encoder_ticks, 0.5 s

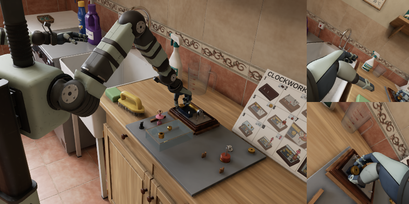R joints 137 9 -12 105 5 5 10, 550 -356 70, 0 0 -100, 90 -44 0, 30, tips 13 18 104, 19 61 105, 5 60 105, -8 34 55. L joints 142 74 28 116 -9 -7 1, 534 202 271, 19 -97 -15, -98 -19 0, 81, tips 13 10 103, 18 -89 104, 3 -89 105, -11 -90 102. Torso joints 738. Base. Camera -514 -808 761, 75 42 -51, 50 -86 3
3608,2152,1910,3245,2110,2107,2167,30,13,18,104,19,61,105,5,60,105,-8,34,55,3662,2887,2369,3367,1942,1972,2059,81,13,10,103,18,-89,104,3,-89,105,-11,-90,102,738,0,0,2048

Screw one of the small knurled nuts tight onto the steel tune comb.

3551,2334,1808,3047,1649,1838,1505,30,12,18,104,20,61,105,5,60,105,-8,34,55,3661,2886,2369,3365,1941,1972,2059,81,13,10,103,18,-89,104,3,-89,105,-11,-90,102,738,0,0,2048
